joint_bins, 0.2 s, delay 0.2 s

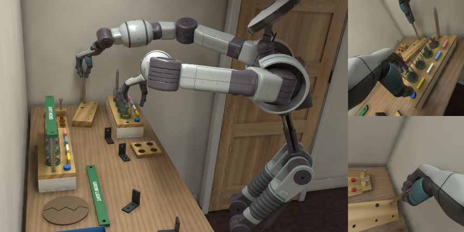R joints 123 26 -114 53 79 -55 56, 1029 -270 1071, 1 0 -100, 94 -35 1, 5, tips 22 46 153, 33 73 154, 9 68 154. L joints 120 28 -104 112 53 -72 88, 697 -58 1031, 3 -2 -100, -99 10 -3, 62, tips 22 -17 153, 33 -99 155, 9 -99 154. Torso joints 484. Base. Camera 326 1684 1732, 8 -92 -39, -99 -13 9

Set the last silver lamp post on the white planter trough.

129 128 128 129 128 128 129 0 128 128 128 128 128 128 128 128 128 129 128 129 129 129 127 127 134 128 128 128 128 128 128 128 128 128 128 128 128 128
